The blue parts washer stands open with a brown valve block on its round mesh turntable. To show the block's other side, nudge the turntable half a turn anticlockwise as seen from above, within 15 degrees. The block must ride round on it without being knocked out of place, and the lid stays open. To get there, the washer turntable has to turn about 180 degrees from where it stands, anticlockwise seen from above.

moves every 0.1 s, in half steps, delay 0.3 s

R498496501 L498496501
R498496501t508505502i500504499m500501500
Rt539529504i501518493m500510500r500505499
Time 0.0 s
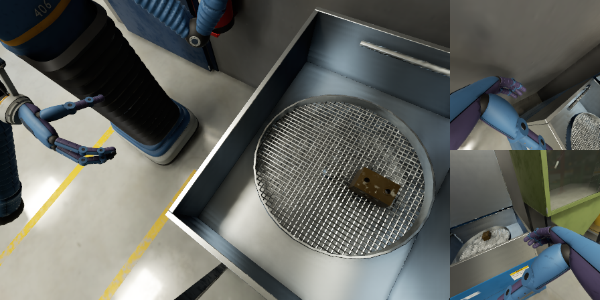C568 R412602303578556530530509405116t515473639i523611642m506611642r489611637e286654263 L537610423530548418427456448116t515527639i523389642m506389642r489389637e437678449

Rt567567490i502529487m499533495r498520496
Rt561599465i503539475m499541490r495534489
Rt514608446i502524483m498541481r493539480
Rt480578457i501512490m499526483r495524484
Ri501508492m499512490r498512490
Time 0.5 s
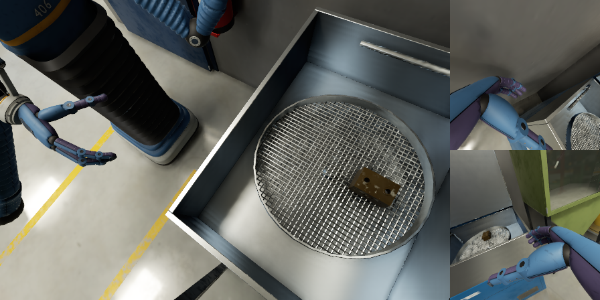C568 R412602303578556530530510405109t559504641i524630635m506626642r489620636e286654263 L537610423530548418427456448116t515527639i523389642m506389642r489389637e437678449

Rt488510496i501504496m500499500r499505495
Rt493497507i502492508m500460523r500487510
Rt489488515i503481517m500392513r504424526
Rt479481518i502467524m501372457r508376489
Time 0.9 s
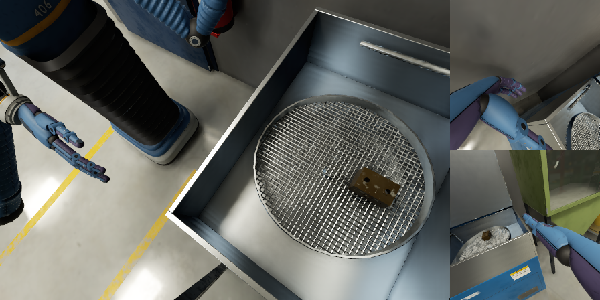C568 R412602303578556530529510405033t571615586i527656616m504669622r482658617e286654263 L537610423530548418427456448116t515527639i523389642m506389642r489389637e437678449

Rt472482513m502416423r508395434
Rt480488506i501486508m501476439r504453424
Rt490486501i501495502
Ri502496502m500501494
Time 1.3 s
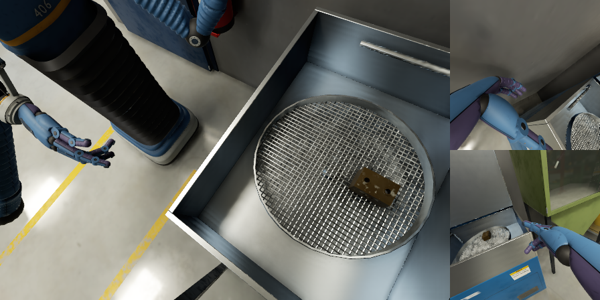C568 R412602303578556530530510405000t557604602i530638632m505554630r488575638e286654263 L537610423530548418427456448116t515527639i523389642m506389642r489389637e437678449

Rt497488495i501494503r500501497
R515496507501500502500t498493499
R540494511502502503500t499496500
R569494518505504507500t499498499i500498500
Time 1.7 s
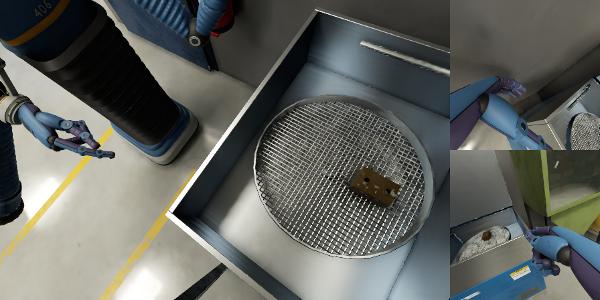C568 R412602303578556530529510405000t538603612i529624639m506530569r491528563e286654263 L537610423530548418427456448116t515527639i523389642m506389642r489389637e437678449

R593494525506504508500
R608494529509504509500e631492523 L500498503
R610496528510506510500e627486528
R609498526508506511500e619486533
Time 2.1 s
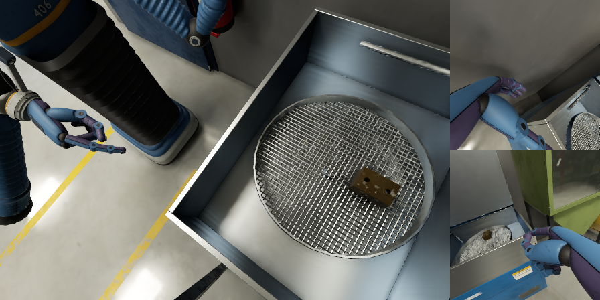C568 R420602305577557530528512405000t535590607i529619642m506531568r491529561e298654264 L537610423530548418427456447116t515527639i523389642m506389642r489389637e437678449

R607500527508506511500e611484536
R607506527510506510500e604484539
R608508524510506510500e596484542
R608510522509506509500e593482545
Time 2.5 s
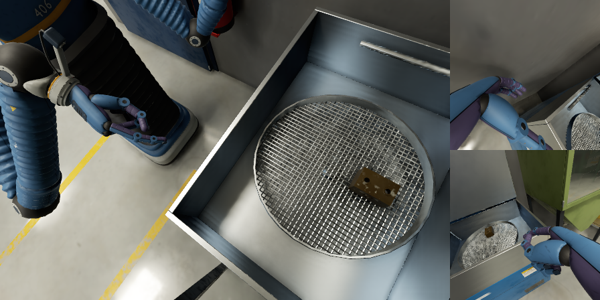C568 R443602310573561531523520405000t535590607i529618642m506531568r491529561e325651270 L537610423530548418427456448116t515527639i523389642m506389642r489389637e437678449

R607510523509508509500e588480545
R607516523510508510500e583478549
R605516521510506510500e577468543
R605518521510506510500e564442518
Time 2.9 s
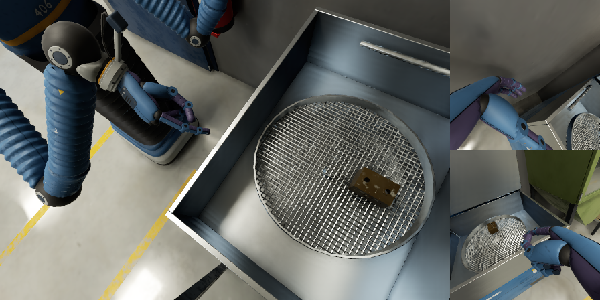C568 R467604316569564533518529406000t535590607i529618642m506531568r491529561e346647278 L537610423530548418427456448116t515527639i523389642m506389642r489389637e437678449

R604524519510508510500e557418497
R603526518510508510500e554402489
R600530517510506510500e556408502
R601532515510506510500e562436532
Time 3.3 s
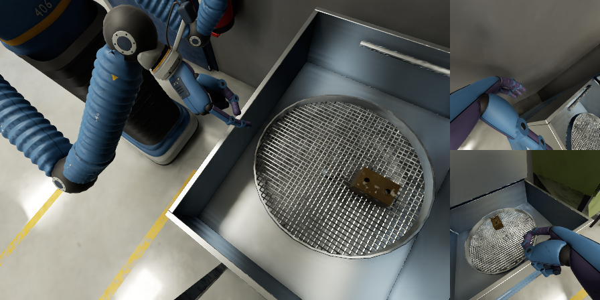C568 R490609321565568535511537408000t535590607i529618642m506531568r491529561e363639286 L537610423530548418427456448116t515527639i523389642m506389642r489389637e437678449

R599534516510506510500e569462559
R599542518509506509500e570476575
R598546517509506509500e569476581
R594552515509506509500e565468582
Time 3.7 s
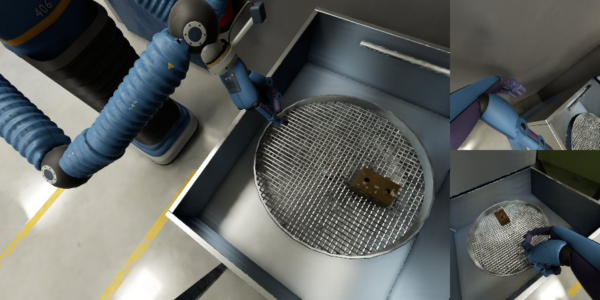C568 R512616325561571536503544410000t535590607i529618642m506531567r491529561e375620287 L537610423530548418427456448116t515527639i523389642m506389642r489389637e437677449

R589560515509506509500e560450575
R584566514507506507500e557432570
R577574512506506505500e556428576
R562574508505506504500e550442582
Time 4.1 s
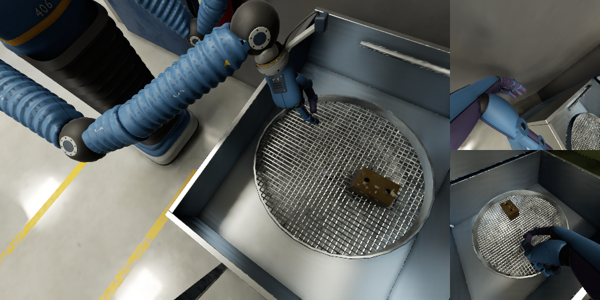C568 R534627329556573539496549413000t535590607i529618642m506531567r491529561e390614303 L537610423530548418427456448116t515527639i523389642m506389642r489389637e437678449

R544568503e542462580
R527556500e531476569
R514544500500502500500e523484560
R506526498
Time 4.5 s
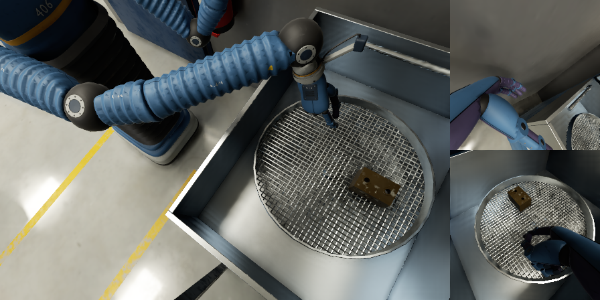C568 R550643333553574541490553416000t535590607i529618642m506531567r491529561e401600318 L537610423530548418427456448116t515527639i523389642m506389642r489389637e437678449

hold
hold
hold
L497496500
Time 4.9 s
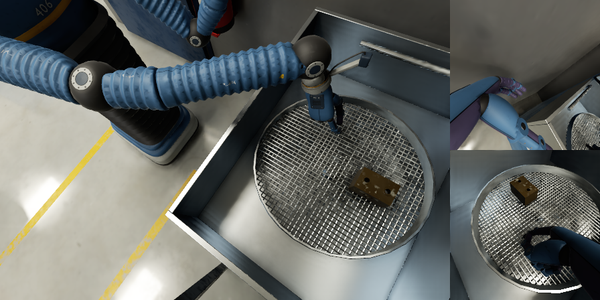C568 R556653333553574541489554416000t535590607i529618642m506531567r491529561e405597327 L537610423530548418427456448116t515527639i523389642m506389642r489389637e437678449

hold
hold
R490492500
hold
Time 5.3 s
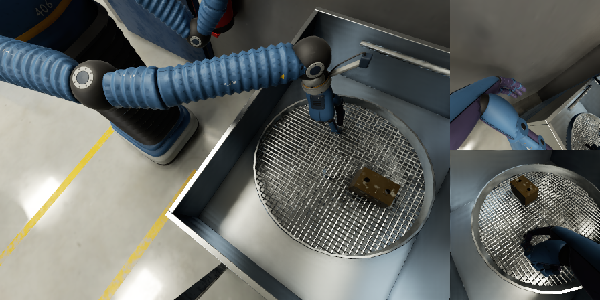C568 R556653333553574540489554416000t535590607i529618642m506531567r491529561e405597327 L537610423530548418427456448116t515527639i523389642m506389642r489389637e437678449

hold
hold
hold
R496496501
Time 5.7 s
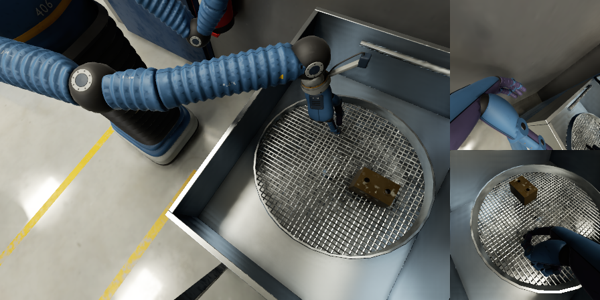C568 R555653332553574540489554416000t535590607i529618642m506531567r491529561e405597325 L537610423530548418427456448116t515527639i523389642m506389642r489389637e437678449

R496508501
R496522501
R496528501
R496528501
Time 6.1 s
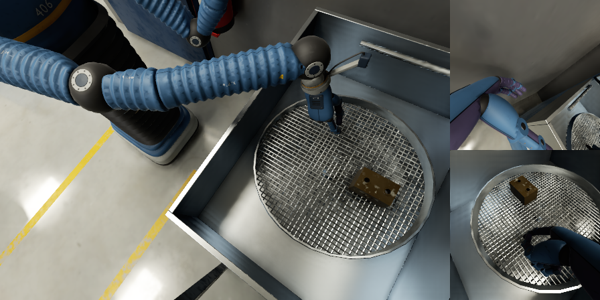C568 R555653333553574540489554416000t535590607i529618642m506531567r491529561e405597325 L537610423530548418427456448116t515527639i523389642m506389642r489389637e437678449

R494520502i497502500
R491512501507500503500i492503500
R487506502511500505500i490504500
R478506503512502506500i489506499
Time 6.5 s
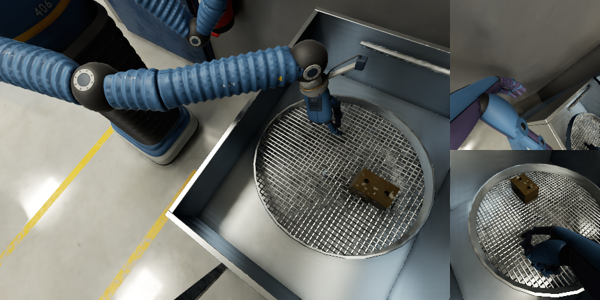C568 R555656332554575539489552415000t535590607i536614642m506531567r491529561e405599327 L537610423530548418427456448116t515527639i523389642m506389642r489389637e437678449

R468504503513502508500i488507498
R458504500514502510500i488507498
R448504495515504511500i489508498
R439506489515504511500i490508498
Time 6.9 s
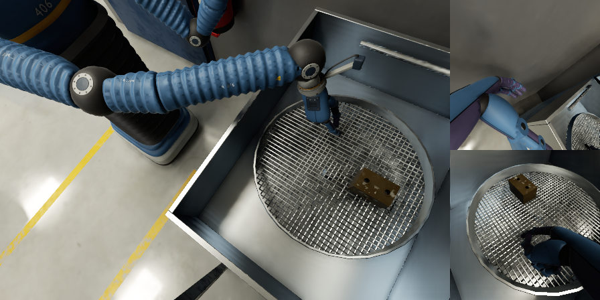C568 R553656333553575538488551415000t535590607i536614643m506531567r491529561e404599324 L537610423530548418427456448116t515527639i523389642m506389642r489389637e437678449

R432508477514502512500i491508497
R430508466514502512500
R433508457514504510500
R438508451515504507500i494508497
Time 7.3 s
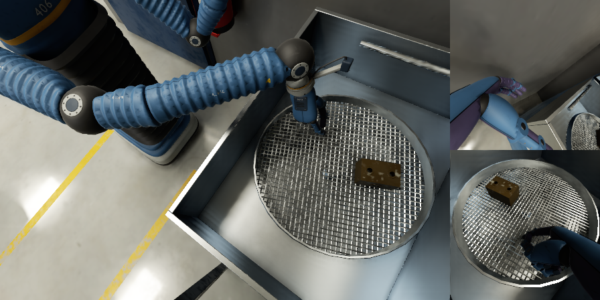C568 R543655332551577540484553417000t535590607i530616643m506531567r491529561e398602312 L537610423530548418427456448116t515527639i523389642m506389642r489389637e437678449

R444508442
R452508436510502503500
R462508429
R473508426507504500500i493502499
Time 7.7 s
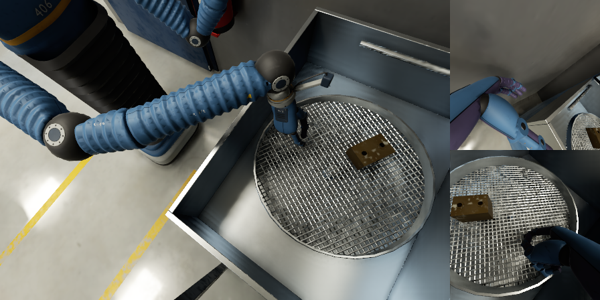C568 R530654324548578540479555419000t535590607i528620641m506531567r491529561e388605297 L537610423530548418427456448116t515527639i523389642m506389642r489389637e437678449

R485508423504504499500i494501499
R493508421502504496500i494501499
R505508423501502494500i495502499
R516508425498502494500
